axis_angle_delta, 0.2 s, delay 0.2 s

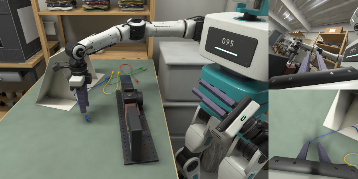R 631 -263 54, 0 0 -100, -45 -89 0, 36. L 307 62 243, 37 -84 39, -82 -10 56, 26. Base. Camera 732 457 549, -37 -78 -51, -90 43 1

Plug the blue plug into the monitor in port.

right position: -0.1 0.9 4.6; rotation: -0.01 0.00 -1.00 21.6
left position: 0.0 0.0 0.0
